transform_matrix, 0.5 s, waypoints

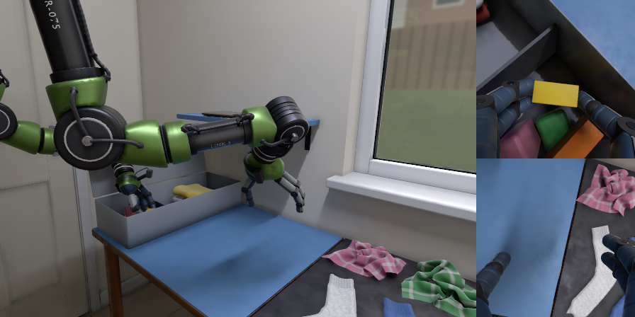R 491 -379 202, 44 0 -90, 28 -95 14, 109, tips 0 -64 145, 12 63 147, -12 63 146. L 413 67 72, 31 -33 -89, -75 -67 -1, 44, tips 0 30 145, 12 -31 147, -12 -31 146. Base. Camera -89 -759 467, 74 64 -22, 66 -76 1
right matrix: 0.852 0.283 0.440 0.491 0.314 -0.949 0.002 -0.379 0.418 0.137 -0.898 0.202; gripper: 0.109; thumb: 0.000 -0.064 0.145; index: 0.012 0.063 0.147; middle: -0.012 0.063 0.146
left matrix: 0.588 -0.746 0.313 0.413 -0.667 -0.666 -0.334 0.067 0.457 -0.013 -0.889 0.072; gripper: 0.044; thumb: 0.000 0.030 0.145; index: 0.012 -0.031 0.147; middle: -0.012 -0.031 0.146
base: 0.000 0.000 0.000

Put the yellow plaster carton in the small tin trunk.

right gripper: 0.110
left matrix: 0.588 -0.745 0.314 0.413 -0.667 -0.667 -0.333 0.066 0.458 -0.014 -0.889 0.069; gripper: 0.029; thumb: 0.000 0.018 0.142; index: 0.012 -0.020 0.144; middle: -0.012 -0.020 0.144
